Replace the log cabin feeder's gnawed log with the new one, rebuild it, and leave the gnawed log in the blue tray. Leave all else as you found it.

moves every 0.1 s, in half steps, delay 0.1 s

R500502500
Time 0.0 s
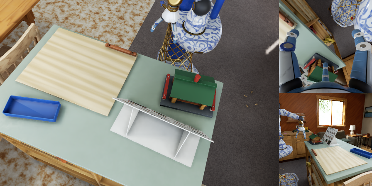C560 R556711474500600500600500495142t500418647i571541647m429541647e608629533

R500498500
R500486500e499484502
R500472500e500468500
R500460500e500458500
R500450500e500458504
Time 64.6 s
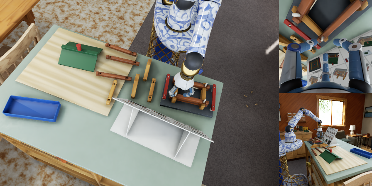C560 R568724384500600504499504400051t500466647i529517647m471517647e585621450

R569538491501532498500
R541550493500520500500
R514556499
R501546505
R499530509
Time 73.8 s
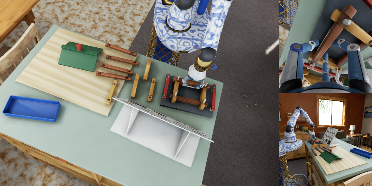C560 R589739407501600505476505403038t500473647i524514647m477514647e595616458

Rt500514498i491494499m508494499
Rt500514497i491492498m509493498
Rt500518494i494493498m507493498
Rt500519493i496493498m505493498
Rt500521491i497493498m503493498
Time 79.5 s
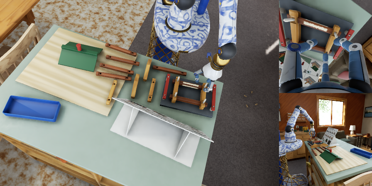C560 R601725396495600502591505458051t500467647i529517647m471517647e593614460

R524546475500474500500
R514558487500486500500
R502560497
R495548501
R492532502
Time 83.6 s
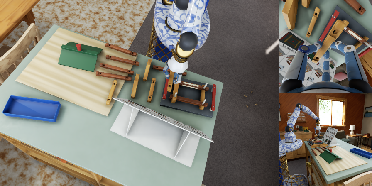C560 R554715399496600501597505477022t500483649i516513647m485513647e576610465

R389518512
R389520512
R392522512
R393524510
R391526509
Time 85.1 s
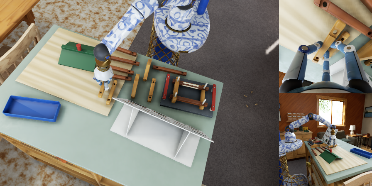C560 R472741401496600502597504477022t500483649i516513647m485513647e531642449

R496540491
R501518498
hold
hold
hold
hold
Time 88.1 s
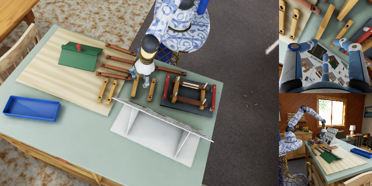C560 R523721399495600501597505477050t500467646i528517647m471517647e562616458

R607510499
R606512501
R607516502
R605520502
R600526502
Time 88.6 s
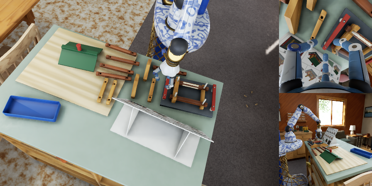C560 R552724399495600501597505477050t500467646i528517647m471517647e574612461

R578540501
R553554500e527516477
R525560501
R507558500
R495544501
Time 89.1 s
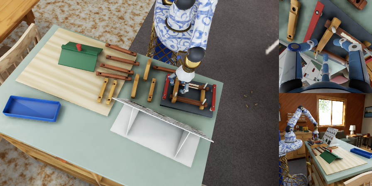C560 R570735400495600501597506477050t500467646i528517647m471517647e582615456

R492528502
R494514503
hold
hold
hold
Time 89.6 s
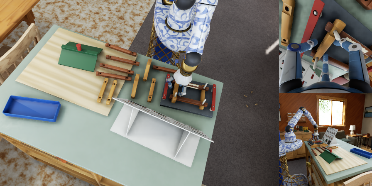C560 R569741400495600501597505477050t500467646i528517647m471517647e581618453

Rt500509502i492495501m507496501
Rt500508503
Rt500508503i492495500m508495501
Rt500512500i490494499m509494499
Rt500515498i490494498m508495499
Rt500516496i490493498m510494498
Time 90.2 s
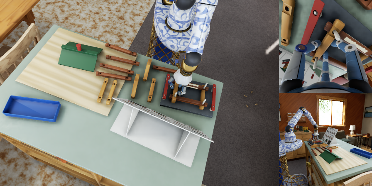C560 R569741400495600501597505477030t500478650i520512648m479512648e581618453

Rt500519494i490491496m510492497
Rt500521491i490487494m510489495
Rt500524488i493483493m509485494
Rt500526486i495483494m506482493
Ri497484494m504483493
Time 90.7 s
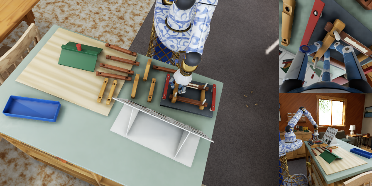C560 R569741400495600501597505477019t500483650i512512647m488513647e581618453

hold
R501502498
R503500495
R504500493
R504494493
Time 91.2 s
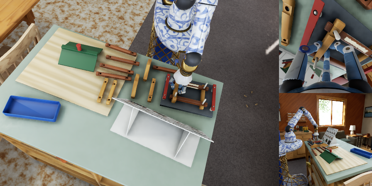C560 R569741400495600501597505477019t500483650i513512646m488512646e581618453

R501486494
R499470497
R497454501
R497442501
R496434500
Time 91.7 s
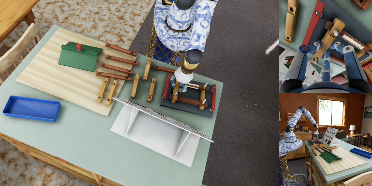C560 R569735400495600501597505477019t500482650i513512646m488512646e581615456

R484426500
R462422501
R432440502
R407466502
R393488501
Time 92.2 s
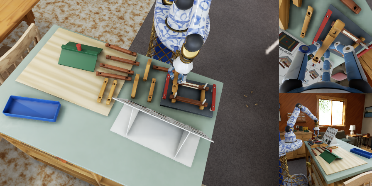C560 R561716400495600501597505477019t500482650i513512646m488512646e577609466

R388500502
R388508502
R391512502
R391518502
R391520502
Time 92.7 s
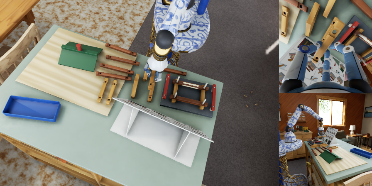C560 R532716401496600502597504477019t500482650i513512646m488512646e566612463

R391522502e454528476
R392526503e452534475
R392528503e446538478
R392530503e440542480
R392532503497500501500e438546483
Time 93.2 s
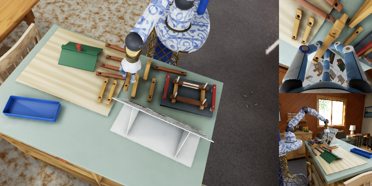C560 R503722402496600502597504477019t500482650i513512646m488512646e552622455

R395534502
R395538502
R397540503
R398544501
R403550500
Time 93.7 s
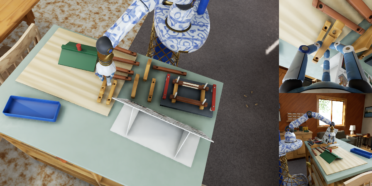C560 R474731403497600501597504477019t500482650i513512646m488512646e534638451

R424564500
R447570500499502502500
R473558498
R492540498
R501520498
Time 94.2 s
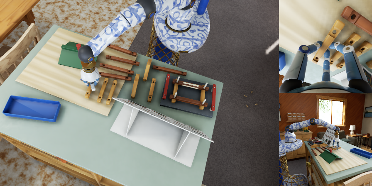C560 R456746403497600502597504476019t500482650i513512646m488512646e520659450

hold
hold
Rt500508497i502498500m498498500
Rt500503499i501499500m499499500
R503502499t500499500i500499500m499500500
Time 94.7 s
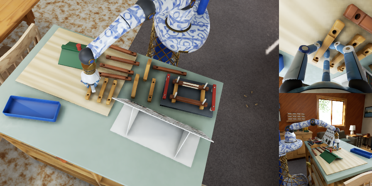C560 R456748403496600501597504476019t500482650i513512646m488512646e520660449

Rt500499500i501499500
R503502499t500499500i502500500m498500500
R503498499t500499499i503501500m497501500
R505482499t500495498i506502500m494502500
R512464500t500489496i511503500m489503500
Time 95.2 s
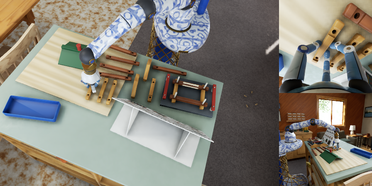C560 R457748403496600501597504476024t500479651i515513646m486514646e521659449

R523454500498512499500t500487497i515505500m485505500
R536452502498524499500t500491498
R549462503499532497500t500497499i506502500m493501500
R563474504501536498500i501499501m499499501
R567482504500538500500t500501500i499498500e555444492
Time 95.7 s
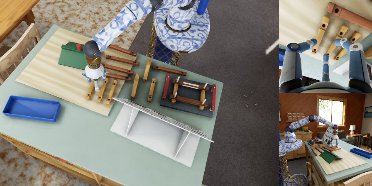C560 R465737403496600500592503462053t500466647i530518646m471518646e527647450

R569484505498540499500
R569486505499540497500
R569488505501538498500
R570490503501538498500
R570490503499538497500
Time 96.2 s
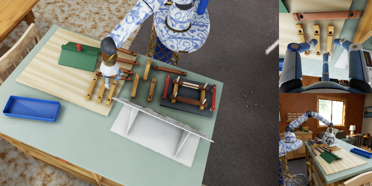C560 R483732404496600500573503431051t500467646i529516646m471517647e541633450

R569490505499538497500
R569492505501538498500
R570494503501538498500
R570494503501538498500
R569494505499538497500
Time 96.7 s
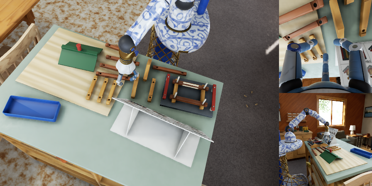C560 R501729405497600500544501410050t500467646i529516646m471517647e554624451

R569494505499538497500e552476509
R567494504500538500500
R570494503500538500500
R570496503501538498500
R569496505501538498500
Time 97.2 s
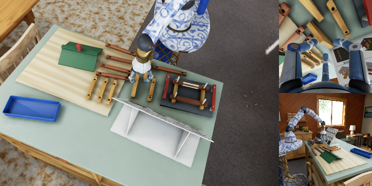C560 R520727406497600500509500400050t500467646i529516646m471517647e568618454

R569496505501538498500
R570498506499538497500
R570498503499538497500
R569498505501538498500
R569498505500538500500
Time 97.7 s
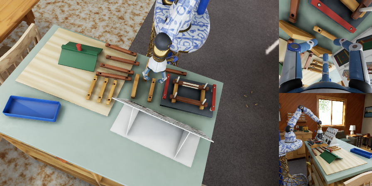C560 R539725407498600500473499404050t500467646i529516646m471517647e579614459

R569500505500540500500
R570500503499540497500
R570500503499538497500
R570500506501538498500e540494518
R569502505501538498500e540496518
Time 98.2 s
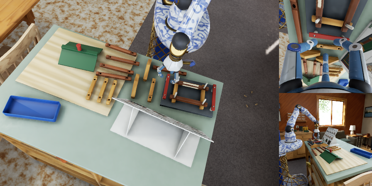C560 R557725408499600500440499420050t500467646i529516646m471517647e589611464

R569504505501538498500
R569504505501538498500
R570506503500538500500
R569508505500540500500
R569514505499540497500
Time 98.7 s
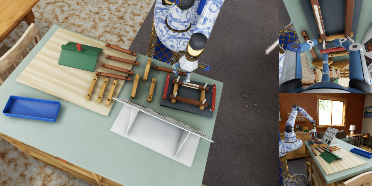C560 R576725409499600500416499446050t500467646i529516646m471517647e599611468

R563522504499536497500
R543540502501526498500
R521558500500516500500
R507566500
R500564500
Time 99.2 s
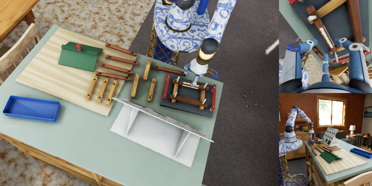C560 R590733409499600500404499471050t500467646i529516646m471517647e608615466

R498548496
R497530494
R499516495
hold
hold
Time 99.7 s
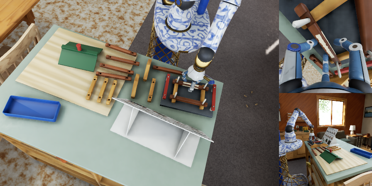C560 R589744408499600500404499472050t500467646i529516646m471517647e609620459

hold
Rt500510500i493496502m509494500
hold
Rt500508500i493496502m509495500
Rt500504500i492495500
Rt500504500i490495499m506497499
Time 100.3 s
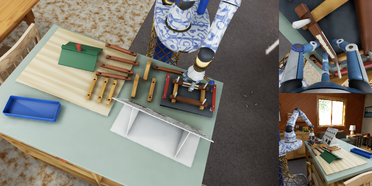C560 R590744408500600500404500472034t500475647i523513648m479512647e609620459

Rt500505500i490494498m507497498
Rt500505499i489494497m508497497
Rt500505498i488494496m509498496
Rt500504497m509499496
Rt500503496m509501496
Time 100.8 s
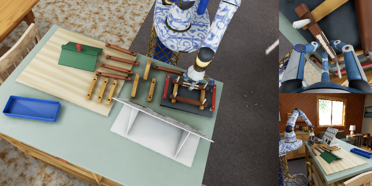C560 R590744408500600500404500472026t500478647i518510649m482509647e609620459

hold
hold
R500502496
R501500494
R501494494
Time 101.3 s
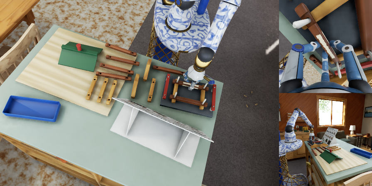C560 R590744408499600500404499472025t500477645i517510649m482509646e609620459

R501486494
R499472497e501484522
R497456501e497476533
R497442501e493472540
R497434498
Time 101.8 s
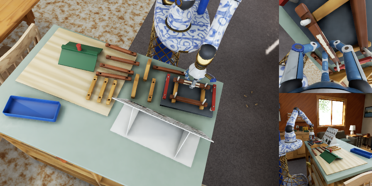C560 R590738408500600500404499472025t500477645i517510650m482509645e609618463

R496424495496500500500
R487420490487498502500
R463432472477496503500
R439450449469494505500
R423472433465492505500
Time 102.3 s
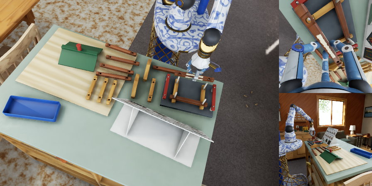C560 R586718405499599490405496471025t500478644i518510650m483509645e602609475

R418490430462492506500
R416504429461494508500
R419510428463494509500
R423514433465494508500
R430516441468496507500
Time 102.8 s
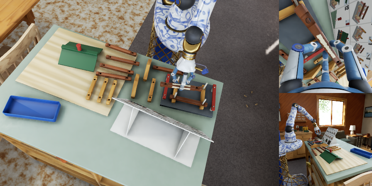C560 R565715386495591459407480468025t500478644i518510650m483509645e591608471

R448512458476498505500
R469506478485498503500
R487504490
hold
R501502498
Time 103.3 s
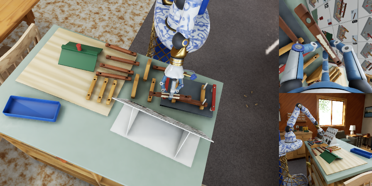C560 R553717376493582444409472470025t500478644i518510650m483509645e576609467

R500502500497500501500
hold
hold
hold
B499498500
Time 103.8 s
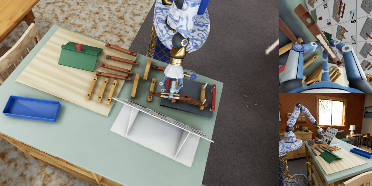C560 R553717376493582443409471470025t500478644i518510650m483509645e574609467

B498494500
B496489500
B494484500
B492479500
B491475500
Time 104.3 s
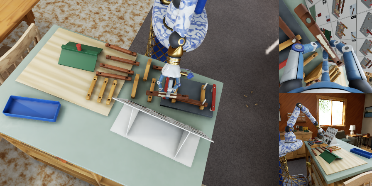C560 R549717378493582443409471470025t500478644i518510650m483509645e570609469

B489471500
B488467500
B486463500
B485460500
B484457500
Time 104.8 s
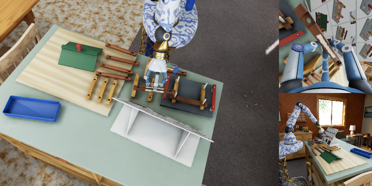C560 R532717384493582443409471470025t500478644i518510650m483509645e554609476

B484454501
B483452501
B482452500
B481451500
B481450500
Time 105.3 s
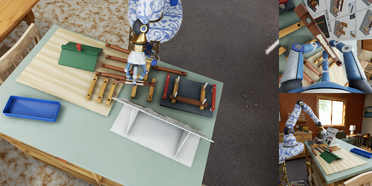C560 R508717394493582443409471470025t500478644i518510650m483509645e530609486

R500504500 B481449500
B482451500
B482452500
B482453500
B483455500
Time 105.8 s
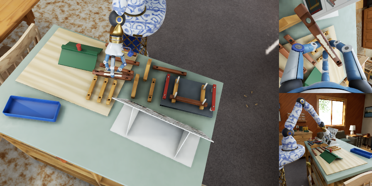C560 R483717405493582443409471470025t500478644i518510650m483509645e504609497

B485458500
B486460501
B486463500
B487467500
B489472500
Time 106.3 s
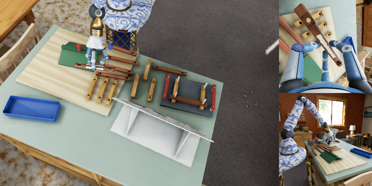C560 R460717414493582443409471470025t500478644i518510650m483509645e482609506

B491476500
B493480500
B494484500
B496489500
B498494500
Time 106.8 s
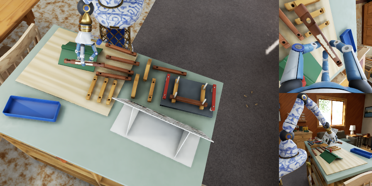C560 R448717420493582443409471470025t500478644i518510650m483509645e469609511

hold
hold
hold
hold
R486508488
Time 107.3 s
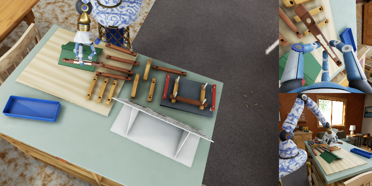C560 R447717420493582443409471470025t500478644i518510650m483509645e468609511

R468512472
R446518453497500501500
R432520442496502500500
R424522436496502500500
R423522433
